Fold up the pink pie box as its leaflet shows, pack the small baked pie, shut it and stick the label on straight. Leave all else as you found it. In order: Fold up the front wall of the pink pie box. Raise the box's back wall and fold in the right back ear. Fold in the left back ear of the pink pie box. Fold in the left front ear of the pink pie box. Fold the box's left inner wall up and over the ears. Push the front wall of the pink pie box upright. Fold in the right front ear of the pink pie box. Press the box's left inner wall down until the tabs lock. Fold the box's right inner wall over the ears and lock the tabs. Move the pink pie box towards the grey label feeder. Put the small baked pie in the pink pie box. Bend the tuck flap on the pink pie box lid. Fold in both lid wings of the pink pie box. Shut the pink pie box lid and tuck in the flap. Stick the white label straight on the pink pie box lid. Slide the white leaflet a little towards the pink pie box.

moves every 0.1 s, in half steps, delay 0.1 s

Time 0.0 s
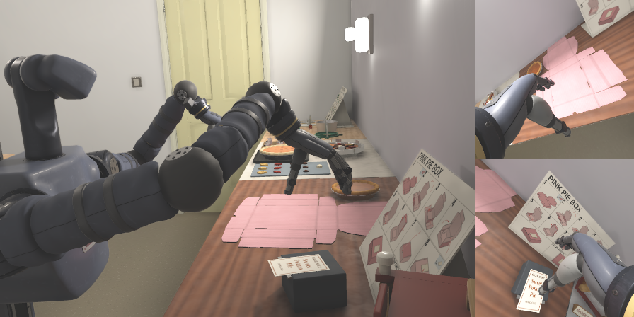C513 R538572476500600500600500499096t515488623i521606624m504606625r487607622l472604602e480545404 L485573589500600500400500502096t515512623i521394624m504394625r487393622l472396602e410581611

hold
R500496500 L500496500
R500484500e500486500 L500484500e500486500
R500470500e500470500 L500470500e500472500
R499458499e500460500 L499458499e500458500
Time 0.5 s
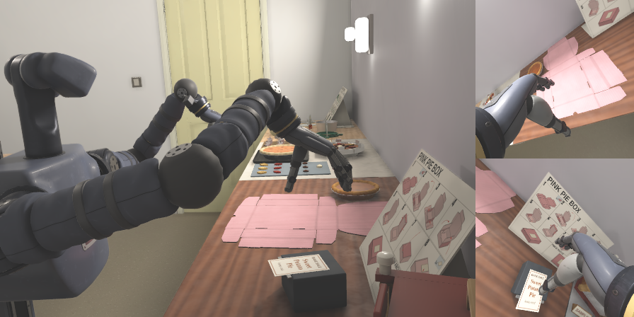C513 R538570476500600500600500499096t515488623i521606624m504606625r487607622l472604602e480544405 L485570589500600500400500502096t515512623i521394624m504394625r487393622l472396602e410580611

R499450499e499454501 L499450499e499450501
R500450500e499454501 L500450500e499450501
R500458500e500458500 L500456500e500458500
R500458500e500458500 L500458500e500458500
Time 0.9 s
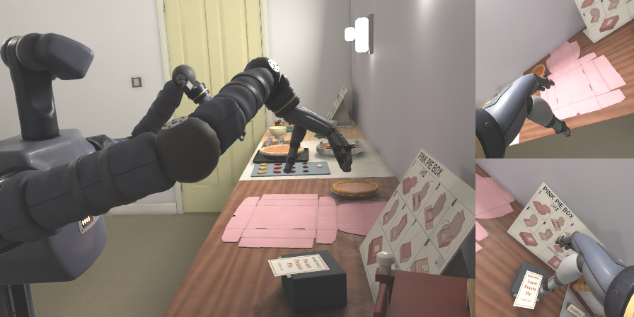C513 R538559476500600500600500499096t515488623i521606624m504606625r487607622l472604602e480534405 L485560589500600500400500502096t515512623i521394624m504394625r487393622l472396602e409569611

R500458500e500458500 L500458500e500458500
R500460500e500460500 L499460499e500460500
R500460500e500460500 L499460499e500460500
R500460500e500460500 L500460500e500460500
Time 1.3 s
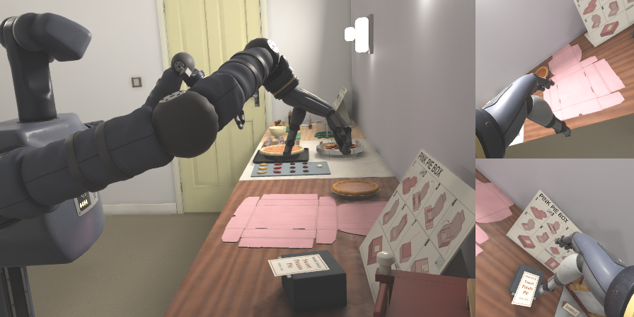C513 R538550476500600500600500499096t515488623i521606624m504606625r487607622l472604602e480525405 L485551589500600500400500502096t515512623i521394624m504394625r487393622l472396602e409560611

R499460499e500460500 L500460500e500460500
R499464499e501464499 L500464500e500464500
R500468500e501464499 L500468500e501470499
R500476500e503470497 L500476500e503480497
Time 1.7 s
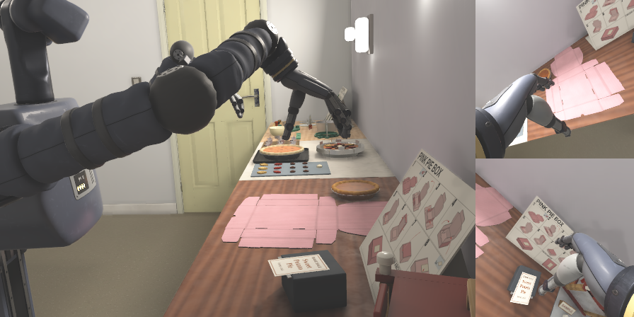C513 R537542476500600500600500499096t515488623i521606624m504606625r487607622l472604602e480516405 L485542589500600500400500502096t515512623i521394624m504394625r487393622l472396602e409552611

Re500486497 Le500490497
hold
hold
hold
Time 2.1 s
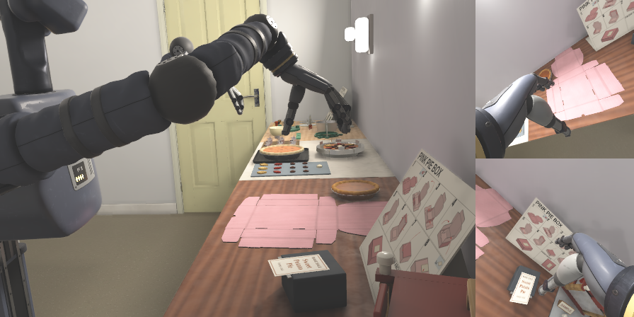C513 R538540476500600500600500499096t515488623i521606624m504606625r487607622l472604602e480512404 L485540589500600500400500502096t515512623i521394624m504394625r487393622l472396602e410549610

hold
hold
B500500496
B500500489
B501500481
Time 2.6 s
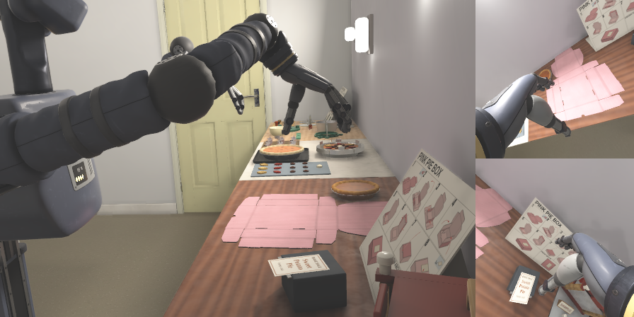C513 R537540475500600500600500498096t515488623i521606624m504606625r487607622l472604602e480512404 L486540589500600500400500502096t515512623i521394624m504394625r487393622l472396602e410549610

B501500474
R501500496 L501498496 B501500467
L501498496 B501500459
B502500453
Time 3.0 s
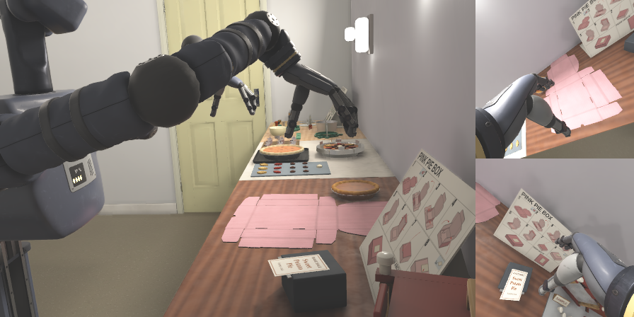C513 R538540461500600500599500489096t515488623i521606624m504606625r487607622l472604602e475512397 L496540579500600500401500511096t515512623i521394624m504394625r487393622l472396602e420549608

R500500497 L500500497 B502500447
B502500442
R500500497 L501500499 B502500436
B502500432
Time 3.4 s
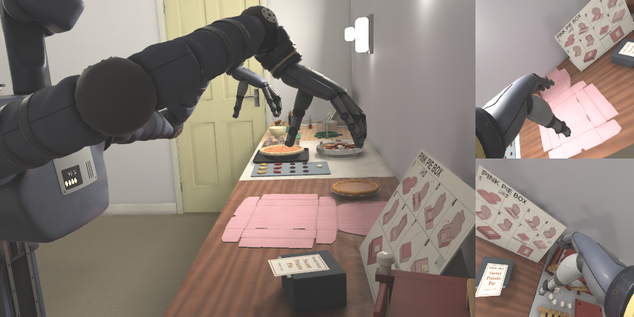C513 R534540436500600500596500473096t515488623i521606624m504606625r487607622l472604602e462512384 L513540559500600500404500527096t515512623i521394624m504394625r487393622l472396602e442549601

B502500428
R497498497 B503500424
L499498499 B503500421
L500498497 B503500419
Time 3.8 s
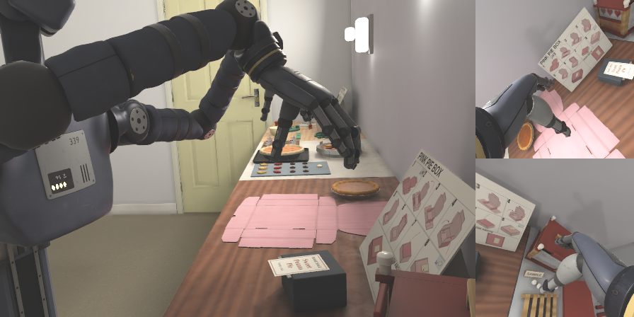C513 R523540403500600500588500452096t515488623i521606624m504606625r487607622l472604602e442512369 L530540528500600500412500548096t515512623i521394624m504394625r487393622l472396602e470548585

B503500418
B503500417
B503500417
B503500417
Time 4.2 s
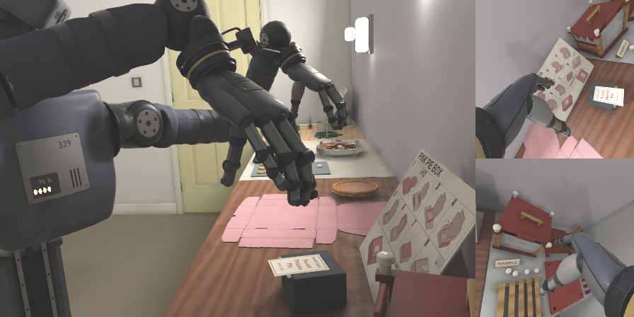C513 R502540370500600500573500432096t515488623i521606624m504606625r487607622l472604602e415512357 L541540490500600500427500569096t515512623i521394624m504394625r487393622l472396602e496548561

B503500419
B502500421
B502500424
B503500427
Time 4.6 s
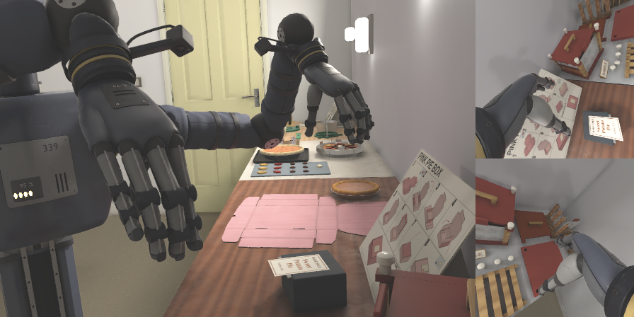C513 R475540345500600500554500416096t515488623i521606624m504606625r487607622l472604602e387512353 L541540451500600500446500584096t515512623i521394624m504394625r487393622l472396602e515548530

L499500501 B503500431
B502500436
B502500441
R500498503 B502500447
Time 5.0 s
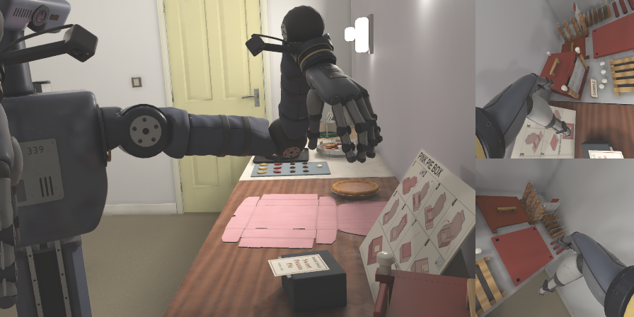C513 R447540329500600500536500407096t515488623i521606624m504606625r487607622l472604602e362512356 L534540419500600500464500593096t515512623i521394624m504394625r487393622l472396602e525548501

L500498503 B502500453
R501500501 B502500460
L501500501 B501500467
R503500500 B501500474
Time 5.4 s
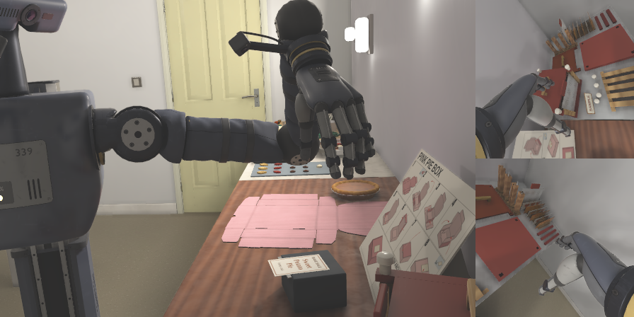C513 R428540322500600500522500403096t515488623i521606624m504606625r487607622l472604602e346512360 L526540399500600500478500597096t515512623i521394624m504394625r487393622l472396602e529548480

L500500503 B501500481
L502500504 B500500489
R501500501
B496500500
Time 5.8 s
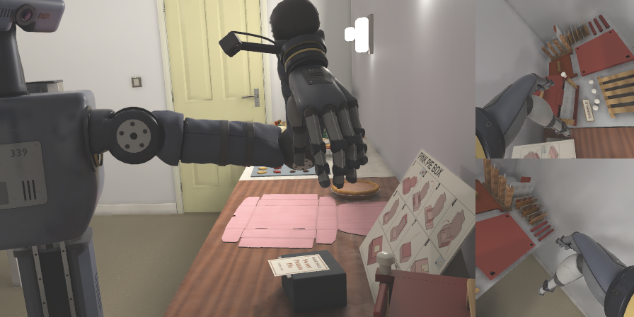C513 R421540319500600500518500402096t515488623i521606624m504606625r487607622l472604602e340512363 L523540393500600500483500598096t515512623i521394624m504394625r487393622l472396602e529549471

B490500500
B482500500
L497496506 B475500501
B468500501
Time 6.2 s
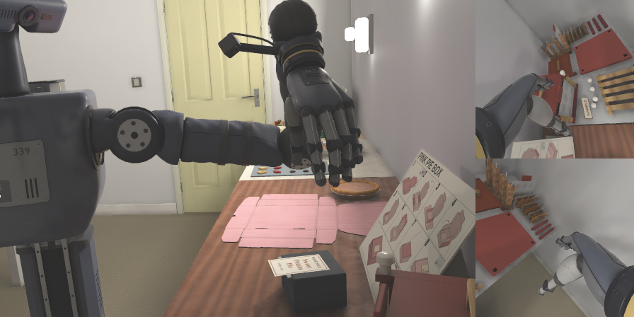C513 R420540325500600500517500402096t515488623i521606624m504606625r487607622l472604602e339512367 L522541397500600500483500599096t515512623i521394624m504394625r487393622l472396602e528549475

B462500501
B456500501
B451500501
B446500500
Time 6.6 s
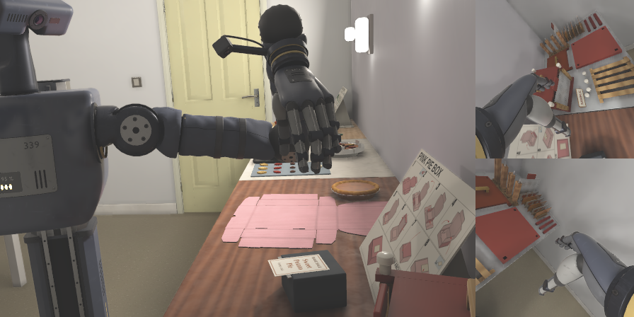C513 R417540342500600500518500402096t515488623i521606624m504606625r487607622l472604602e336512383 L519540415500600500483500598096t515512623i521394624m504394625r487393622l472396602e526549491

B442500500
B438500500
B434500500
B432500499
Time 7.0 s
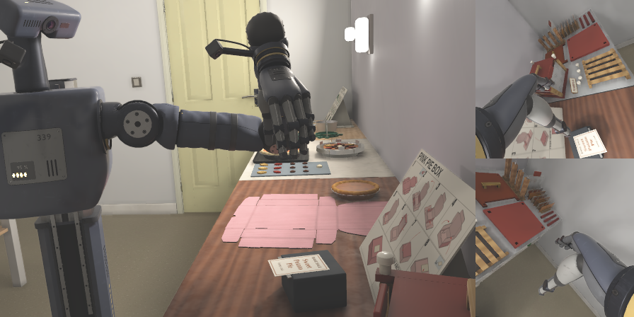C513 R412540368500600500518500402096t515488623i521606624m504606625r487607622l472604602e332512408 L514540441500600500483500598096t515512623i521394624m504394625r487393622l472396602e521549516

B430500499
B429500500
B428500500
B429500500
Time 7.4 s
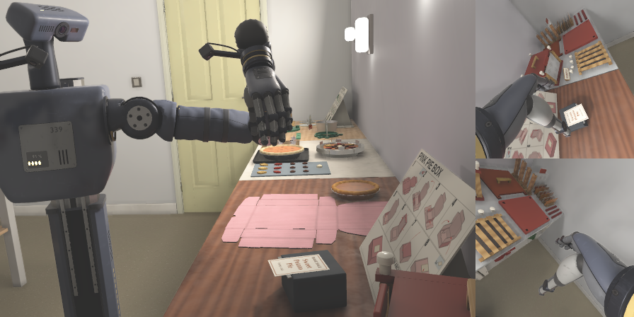C513 R407540399500600500517500402096t515488623i521606624m504606625r487607622l472604602e326512438 L508540472500600500483500598096t515512623i521394624m504394625r487393622l472396602e516549546

B430500499
B432500499
B434500500
B437500500
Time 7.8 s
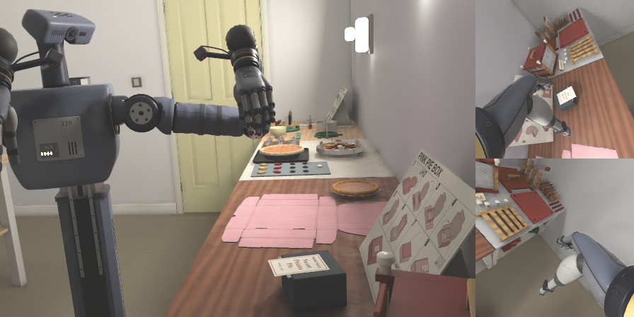C513 R401540429500600500517500401096t515488623i521606624m504606625r487607622l472604602e321512469 L503540502500600500483500599096t515512623i521394624m504394625r487393622l472396602e510549576

B441500500
B445500500
B450500500
B455500500
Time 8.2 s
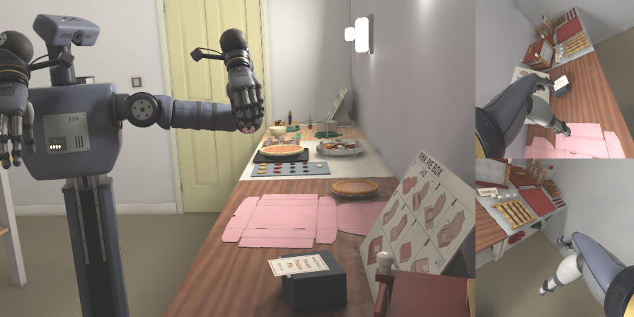C513 R397539454500600500517500401096t515488623i521606624m504606625r487607622l472604602e316512495 L499540527500600500483500599096t515512623i521394624m504394625r487393622l472396602e506549602

B461500500
B468500500
B474500499
B481500499
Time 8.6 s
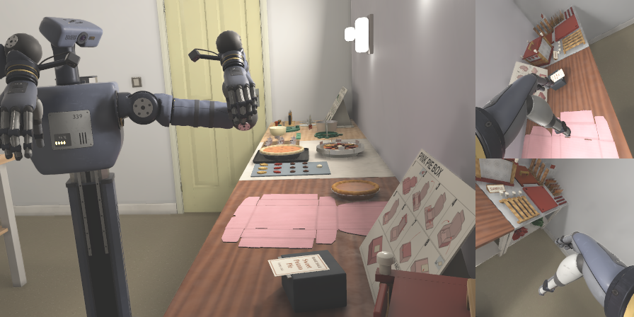C513 R394539470500600500517500401096t515488623i521606624m504606625r487607622l472604602e313512512 L496540543500600500483500599096t515512623i521394624m504394625r487393622l472396602e503549620

B488500500
hold
B499500503
B501500510
